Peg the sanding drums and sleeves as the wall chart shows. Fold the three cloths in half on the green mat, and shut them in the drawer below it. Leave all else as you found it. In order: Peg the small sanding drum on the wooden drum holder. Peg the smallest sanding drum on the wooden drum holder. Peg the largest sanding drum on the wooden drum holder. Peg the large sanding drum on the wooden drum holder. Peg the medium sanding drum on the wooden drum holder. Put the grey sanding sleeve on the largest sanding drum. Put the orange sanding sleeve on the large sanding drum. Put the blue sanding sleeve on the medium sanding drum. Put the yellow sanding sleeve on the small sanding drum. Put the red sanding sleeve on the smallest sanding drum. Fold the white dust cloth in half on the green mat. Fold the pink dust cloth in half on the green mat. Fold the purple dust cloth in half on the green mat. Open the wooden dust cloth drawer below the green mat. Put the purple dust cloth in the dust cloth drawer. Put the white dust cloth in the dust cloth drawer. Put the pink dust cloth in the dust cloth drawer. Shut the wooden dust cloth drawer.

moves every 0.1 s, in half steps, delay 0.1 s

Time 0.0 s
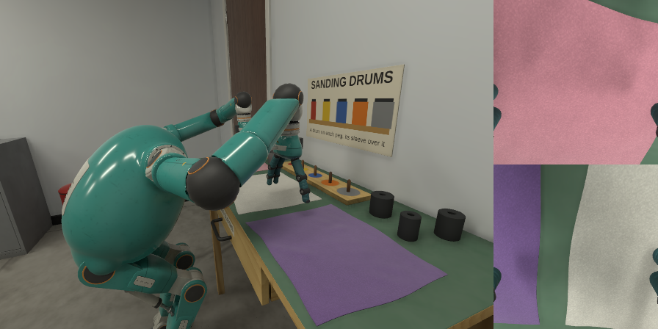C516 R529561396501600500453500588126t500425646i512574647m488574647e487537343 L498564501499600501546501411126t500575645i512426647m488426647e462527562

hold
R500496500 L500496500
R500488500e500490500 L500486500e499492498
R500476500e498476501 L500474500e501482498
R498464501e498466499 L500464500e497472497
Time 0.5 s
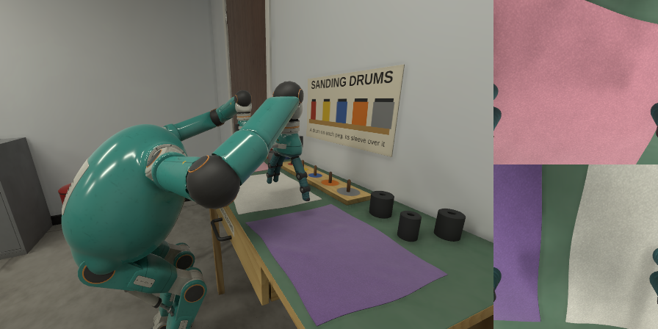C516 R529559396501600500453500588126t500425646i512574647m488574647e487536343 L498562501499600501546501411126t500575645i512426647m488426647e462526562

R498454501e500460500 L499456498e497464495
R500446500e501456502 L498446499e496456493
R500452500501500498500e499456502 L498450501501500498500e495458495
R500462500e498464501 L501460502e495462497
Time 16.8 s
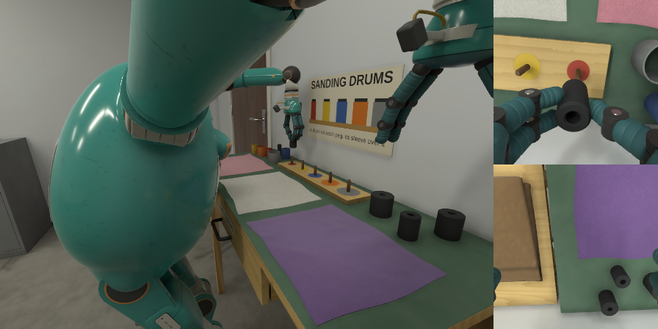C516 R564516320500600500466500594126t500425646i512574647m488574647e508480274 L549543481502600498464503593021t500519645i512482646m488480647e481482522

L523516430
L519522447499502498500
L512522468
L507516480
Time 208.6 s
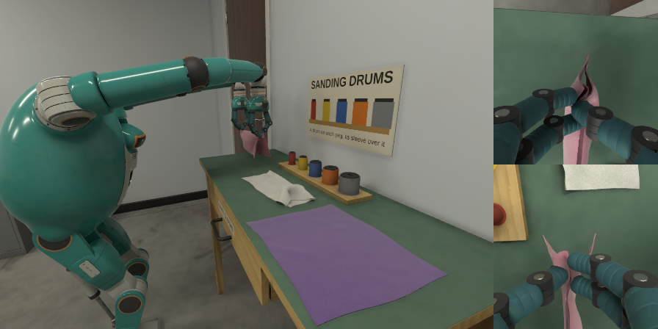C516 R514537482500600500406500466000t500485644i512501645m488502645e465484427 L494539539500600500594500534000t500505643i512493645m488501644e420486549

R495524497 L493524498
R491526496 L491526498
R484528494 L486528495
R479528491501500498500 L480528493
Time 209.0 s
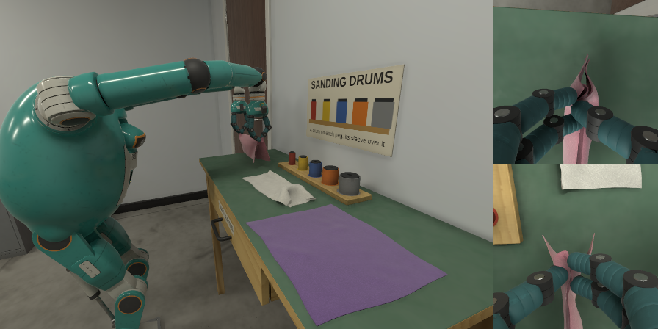C516 R513542482500600500406500466000t500485644i512501645m488502645e466485424 L493544538500600500594500534000t500505643i512493645m488501644e419488551

R474526488 L473524491501500498500
R470520487501500498500 L470518489
R468516488501500498500 L468518490501500498500
R468516488501500498500 L468518490501500496500
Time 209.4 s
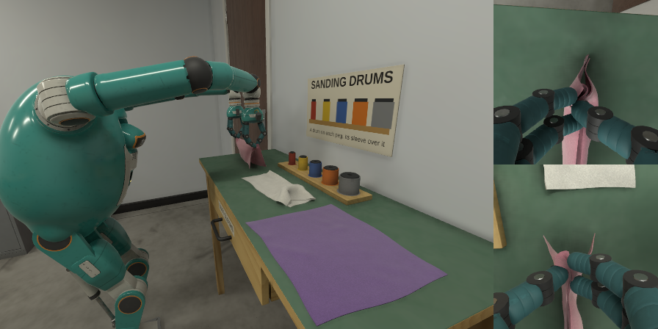C516 R508547480502600501406502466000t500485644i512501645m488502645e469485416 L488549536502600501594498534000t500505643i512493645m488501644e415489558

R468516488501500498500 L468514490
R467514486501502498500 L468514488501500498500
R467514486501502498500 L468514488501500498500
R467512486501500498500 L466512488501500498500
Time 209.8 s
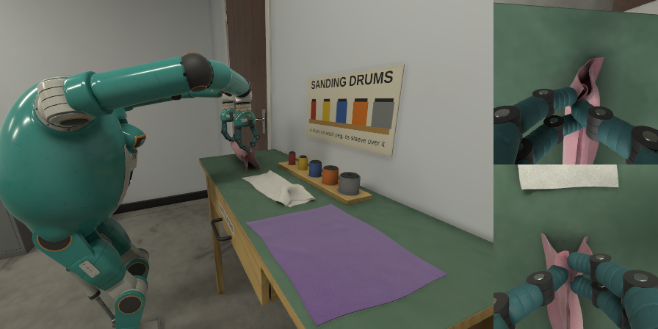C516 R501551478505600502406505466000t500485644i512501645m488502645e470484408 L481553534504600502594495534000t500505643i512493645m488501644e409489564

R468512488501500498500 L466512488501500498500e478492518
R468512488501500498500 L466512488501498498500
R468514488501500496500 L468512488501500496500
R467518486e499492482 L468516488
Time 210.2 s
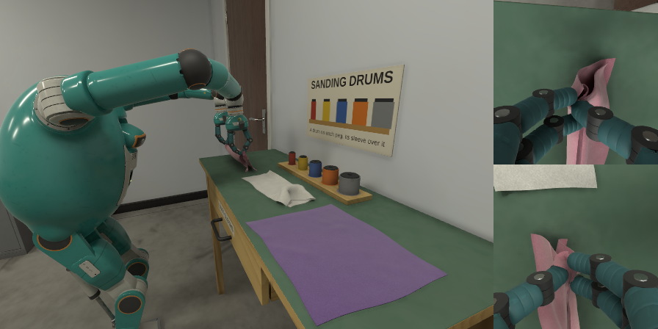C516 R493553475507600503406508466000t500485644i512501645m488502645e470483403 L473555531507600503594492534000t500505643i512493645m488501644e405488568

R468516488501500498500 L468516490501500498500
R468516488501500496500 L468518490501498496500
R470518487501500496500 L468520490501500496500
R470518487501500496500 L470520489501500496500i500512495
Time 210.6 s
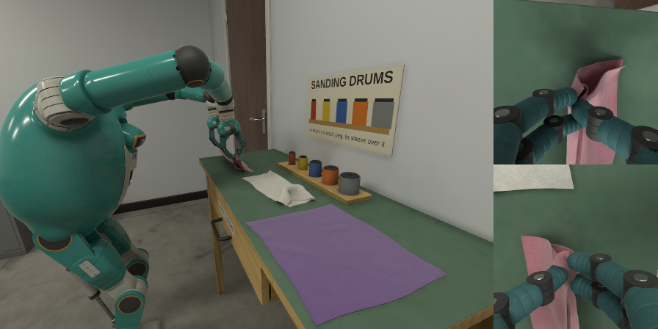C516 R486557472510599504406511467000t500485644i512501645m488502645e470482399 L466559529510599504593489534000t500505643i512493645m488501644e401489571

R470520489501500498500 L470520489501500498500
R470522489501500498500 L470522489503500497500t500487493
R472524489503500495500 L471524491503500495500i500512494
R474524488 L473524491
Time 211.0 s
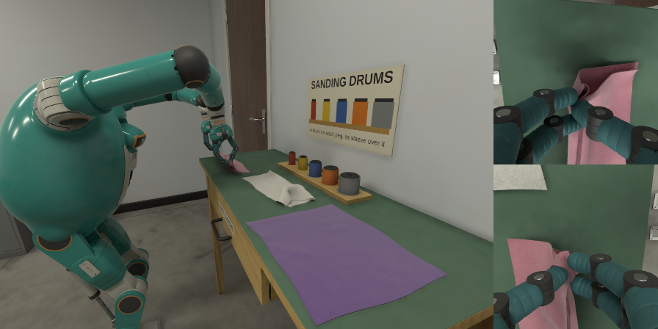C516 R480562470513599505407514467000t500485644i512501645m488502645e470483396 L460563526513599505593486533000t500505643i512494646m488501644e398490574

R477524490501500498500 L477524492499500498500
R480522493 L481524493499500498500t500488494
R484520496499500498500 L484520496
R487516497 L488516495
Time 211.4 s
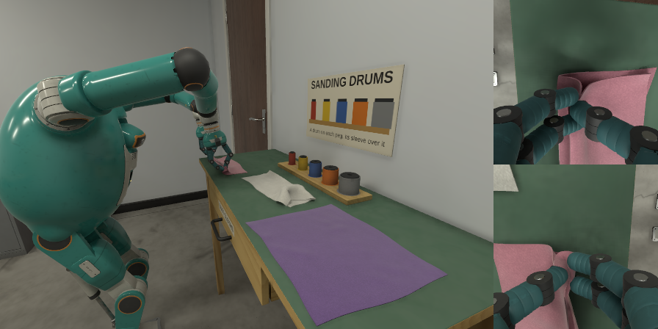C516 R475567468516599506407517467000t500485644i512501645m488502645e470484395 L455569525516599505593484533000t500504642i512494645m488501644e396492575

R491512496 L491512496502500499500m500510495
R495508497 L493510498
R498504499
L500502500
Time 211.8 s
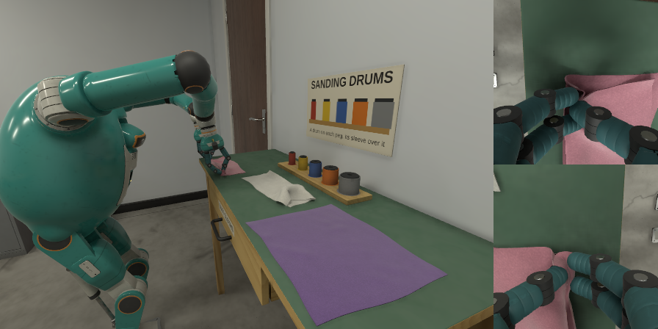C516 R473570467516599506407517467000t500485644i512501645m488502645e471486395 L452571524516599506593483533000t500504642i512494645m488501644e396494576

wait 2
Rt500513494i500492496m500493496 Lt500492495i500509495m500507496
Rt500502498i500507500m500507500 Lt500506500i500496499m500491500
Rt500488501i500523502m500523502 Lt500518503i500480501m500480502
Rt500483502i500528502 Lt500524503i500475502m500474502
Rt500483502m500523501 Lt500524503i500478502m500478502
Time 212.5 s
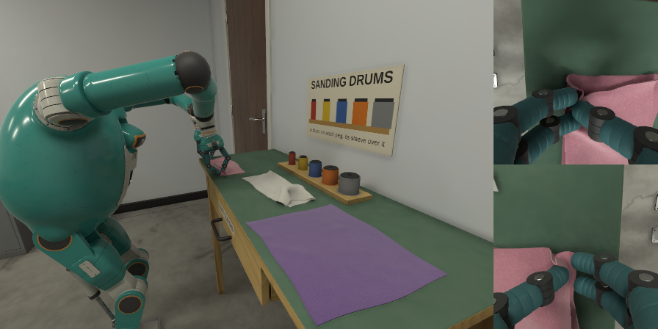C516 R473570467516599505407517467006t500484643i512508645m488509645e471486395 L452571524516599506593483533000t500509643i512490645m488495644e396494576

Ri500513500m500513500 Lt500514501i500489501m500483501
Rt500497500 Li500496500
hold
hold
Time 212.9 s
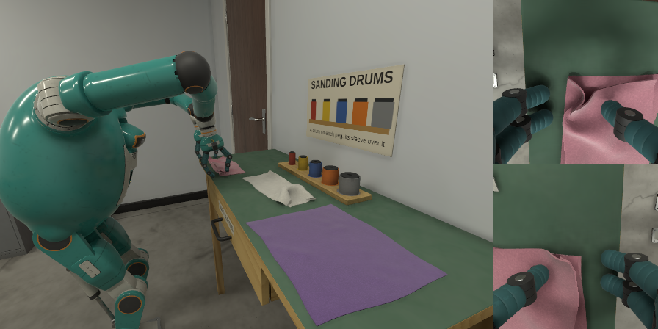C516 R473570467516599505407517467045t500468646i512530647m488530647e471486395 L452571524516599506593483533044t500531646i512470647m488471647e396494576

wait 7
R500498500 L500498500
R500492500 L500492500
R500486500 L500486500
R500482500 L500482500
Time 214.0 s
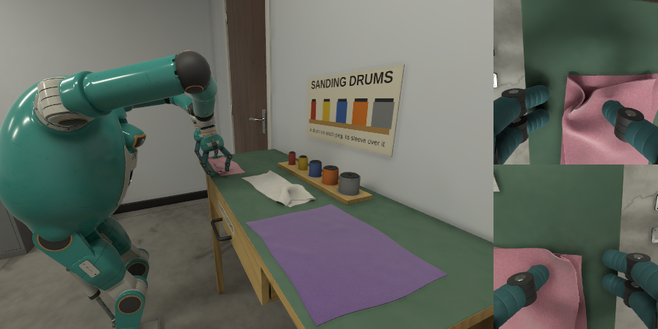C516 R473569467516599505407517467046t500468646i512531647m488531647e471485395 L452571524516599506593483533045t500532646i512469647m488469647e396493576

R500476500 L498478501e496482501
R500470500 L498470501e496478501
R508466498e495476491 L505466497e499480498
R519464495501500502500e494476491 L517464493499500502500
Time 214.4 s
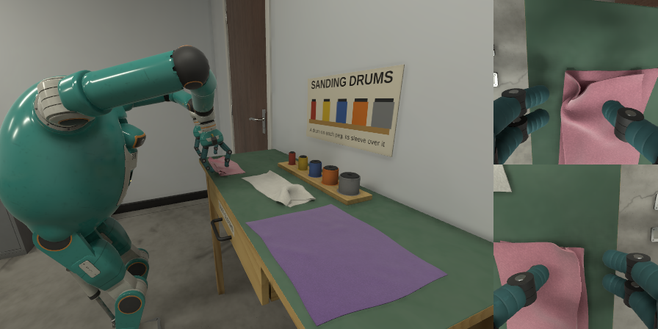C516 R473564467516599506407517467046t500468646i512531647m488531647e470483394 L452566524516599506593483533045t500532646i512469647m488469647e395490576

R533472491499500504500 L530472490497500505500
R542490487498500507500 L540488487498500507500
R550500485496500507500 L547496483498500509500
R550500485496500507500 L547500483498500509500
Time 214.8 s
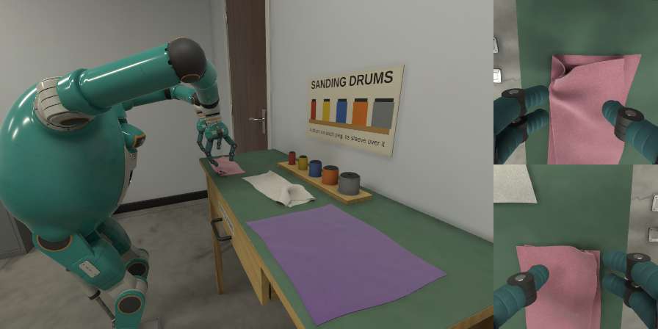C516 R479558465513599505407514467046t500468646i512531647m488531647e469480391 L458560522513599505593486534045t500532646i512469647m488469647e399488573

R548500485498500509500 L547502483498500507500
R548500485498500509500 L547502483498500507500
R550502485498500507500 L545500484498500509500
R550502485497500505500 L546500486498500509500
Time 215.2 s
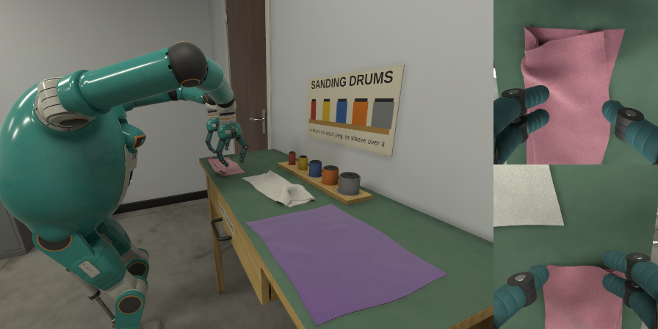C516 R489558462507600503406507466046t500468646i512531647m488531647e470482390 L468560518506600503594493534045t500532646i512469647m488469647e408490565

R544502486498500507500 L544500486498500507500
R538500488498500507500 L538502488499500504500
R532500489 L532502489499500504500
R527500493499500502500 L525502491
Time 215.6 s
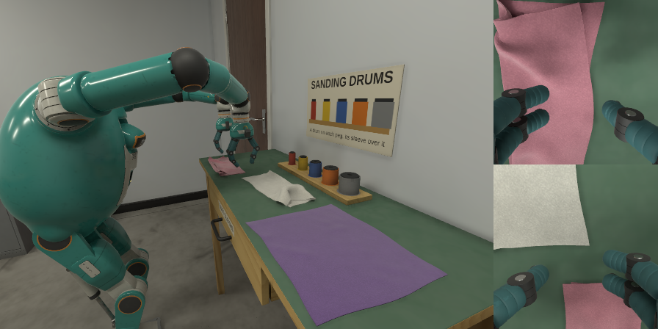C516 R499559459501600501406502466046t500468646i512531647m488531647e470485391 L478560515501600502594499534045t500532646i512469647m488469647e416492557

R519500495499500502500 L519500493499500502500
R515500496499500502500 L515500496
R510500497 L510500497
L504500499
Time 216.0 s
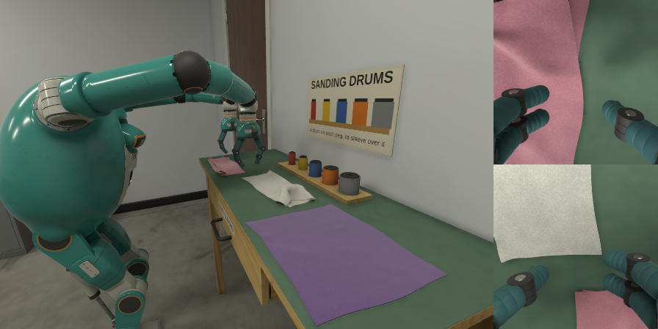C516 R504559457499600500406499466046t500468646i512531647m488531647e471486392 L482561513498600501594501534045t500532646i512469647m488469647e419493552

R500500500
hold
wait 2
B500498500
B500495500
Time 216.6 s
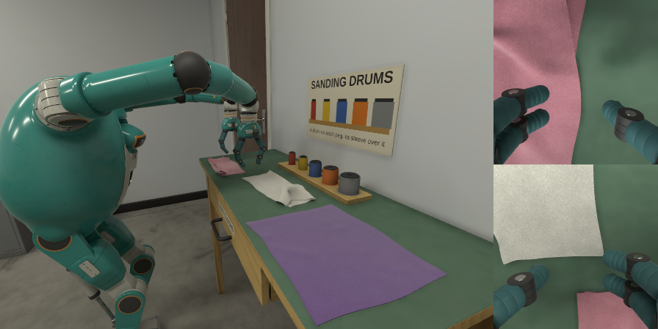C516 R504559457499600500406499466046t500468646i512531647m488531647e471486392 L483561513498600501594501534045t500532646i512469647m488469647e420494551

B500492500
B500490500
B500488500
B500486500
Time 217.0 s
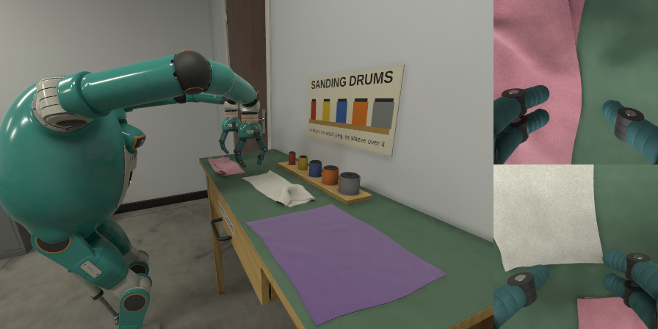C516 R505559454499600500406499466046t500468646i512531647m488531647e472486390 L484561510498600501594501534045t500532646i512469647m488469647e421494548

B500484500
B500481500
B500479500
B500477500
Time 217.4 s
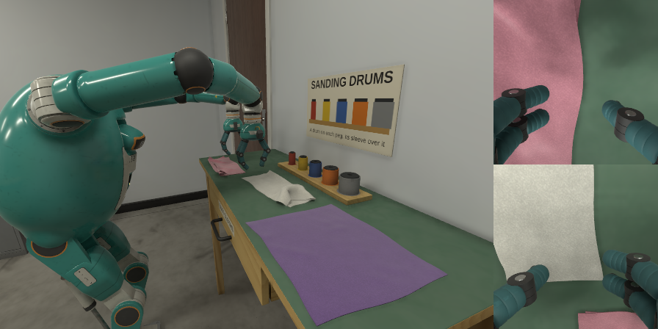C516 R507559448499600500406499466046t500468646i512531647m488531647e474486383 L486561504498600501594501534045t500532646i512469647m488469647e423494542

B500475500
B500473500
B500471500
B500469501
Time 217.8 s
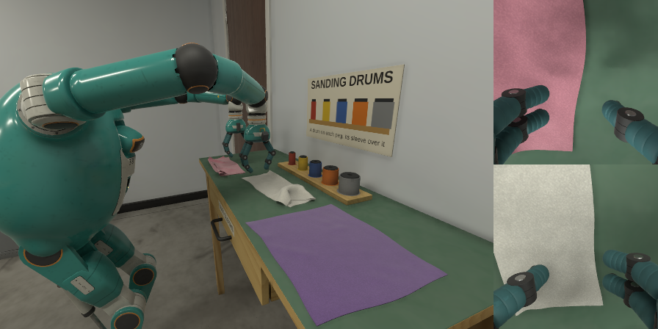C516 R511559438499600500406499466046t500468646i512531647m488531647e478486373 L490561494498600501594501534045t500532646i512469647m488469647e427494532

B500468501
B500467500
B500466500
B500464500
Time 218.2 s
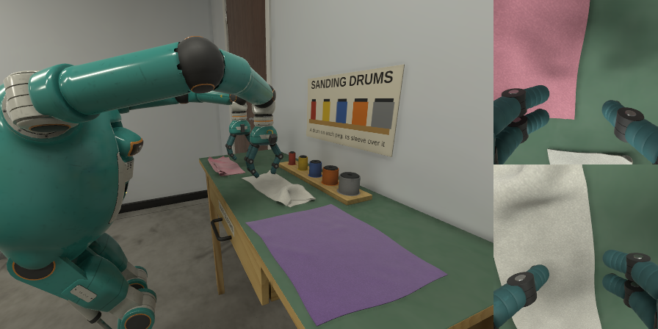C516 R516559425499600500406499466046t500468646i512531647m488531647e483486360 L494561481498600501594501534045t500532646i512469647m488469647e431494519

B500463500
B500462500
B500461500
B500461500
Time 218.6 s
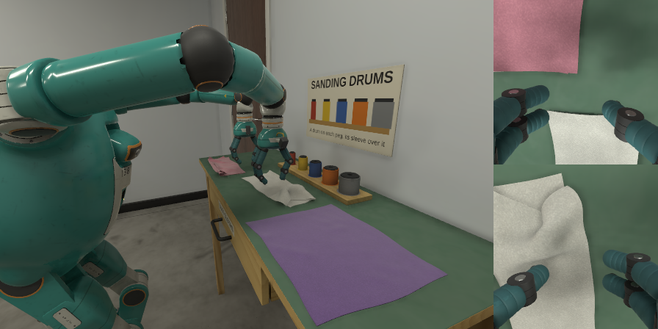C516 R521559410499600500406499466046t500468646i512531647m488531647e488486345 L500561466498600501594501534045t500532646i512469647m488469647e437494504

B500461500
B500460500
B500460500
B500460501
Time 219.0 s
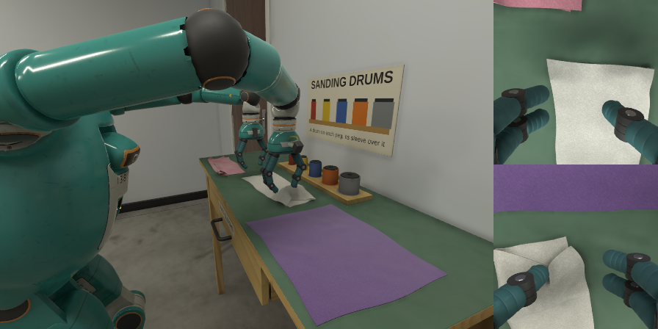C516 R527559393499600500406499466046t500468646i512531647m488531647e494486329 L506561450498600501594501534045t500532646i512469647m488469647e443494487

B500460501
B500460500
B500461500
B500461500
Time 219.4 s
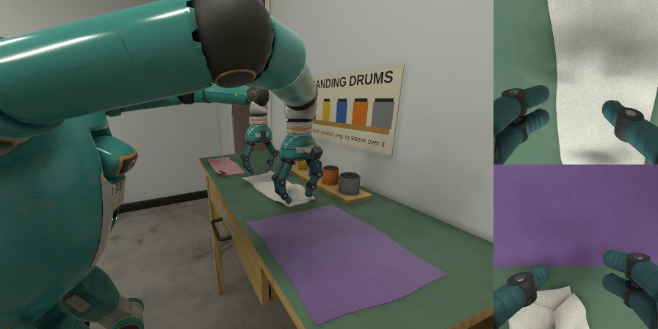C516 R533559377499600500406499466046t500468646i512531647m488531647e500486312 L511561433498600501594501534045t500532646i512469647m488469647e448494471

B500462500
B500463500
B500464500
B500465500
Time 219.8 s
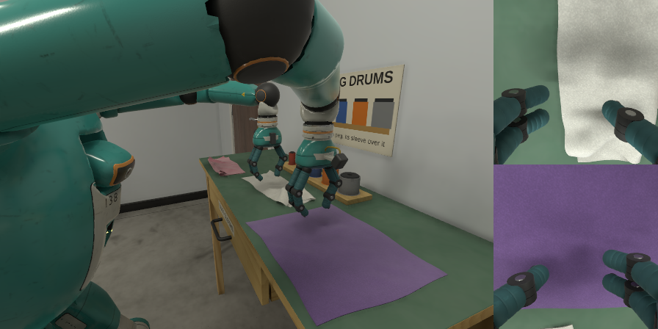C516 R539559361499600500406499466046t500468646i512531647m488531647e506486297 L517561417498600501594501534045t500532646i512469647m488469647e454494455

B500467500
B500468500
B500469500
B500471501
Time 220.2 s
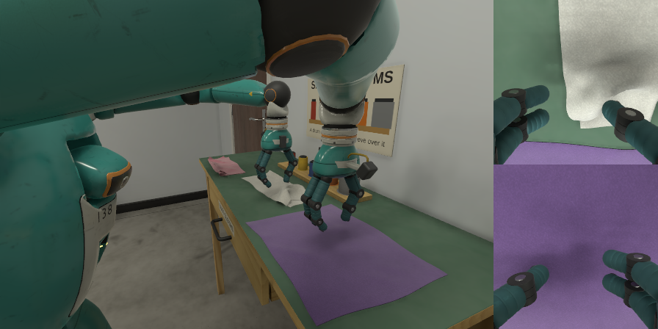C516 R544559347499600500406499466046t500468646i512531647m488531647e511486283 L522561404498600501594501534045t500532646i512469647m488469647e459494441

B500473501
B500475500
B500477500
B500479500
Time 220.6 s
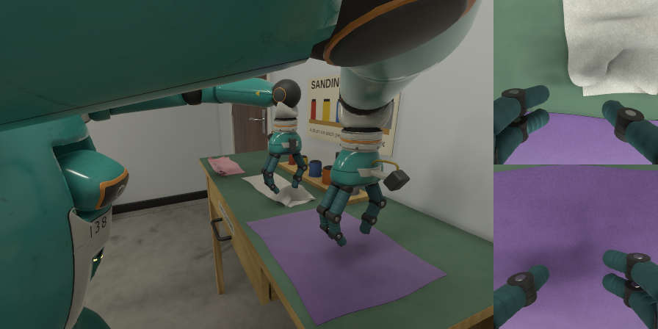C516 R548559336499600500406499466046t500468646i512531647m488531647e515486272 L526561392498600501594501534045t500532646i512469647m488469647e463494430

B500481500
B500483500
B500485500
B500488500
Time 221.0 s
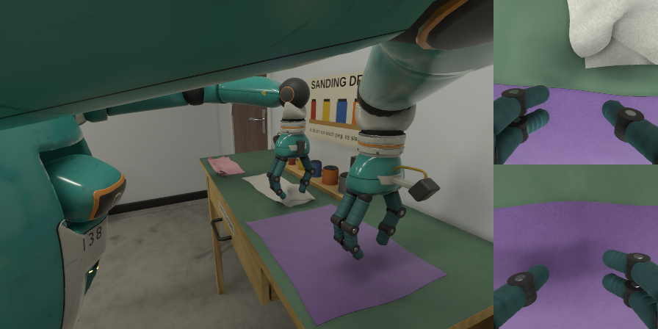C516 R551559328499600500406499466046t500468646i512531647m488531647e518486264 L529561384498600501594501534045t500532646i512469647m488469647e466494422

B500491500
B500493500
B500495500
hold
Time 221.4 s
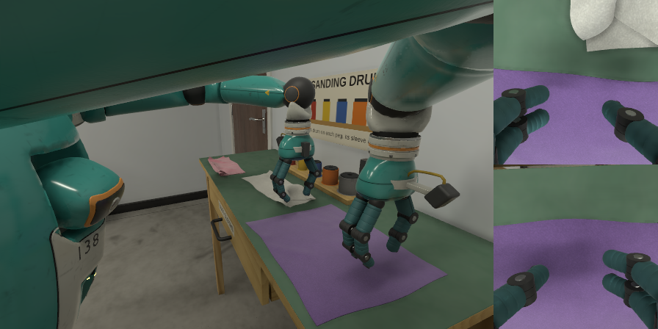C516 R552559324499600500406499466046t500468646i512531647m488531647e519486259 L531561380498600501594501534045t500532646i512469647m488469647e467494418

hold
hold
R500506500 L500506500
R501514496 L501514498
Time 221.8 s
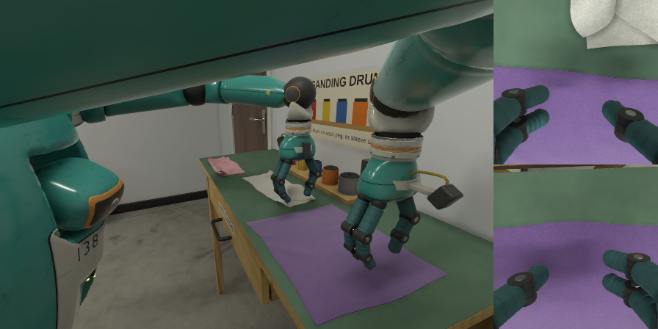C516 R553559324499600500406499466046t500468646i512531647m488531647e519486259 L531561380498600501594501534045t500532646i512469647m488469647e468494418

R500522494 L503522495
R501526496 L503526495
R501528496 L501528496
R500530494 L501530496
